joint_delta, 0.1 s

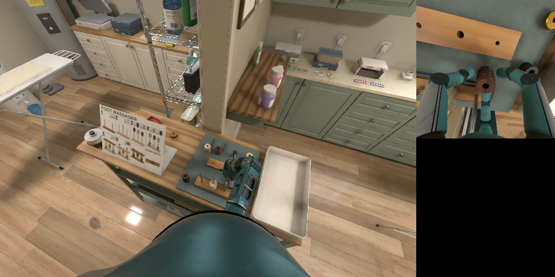R joints 19 15 76 39 -81 102, 485 -66 52, 0 -1 -100, -56 -83 0, 48, tips 0 -32 152, 28 16 152, -28 16 152. Torso joints 839. Base. Camera 104 9 886, 60 7 -79, 12 -99 0

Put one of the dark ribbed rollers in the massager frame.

R500500501500500500492t500504500i497498500m504498500 B500500500
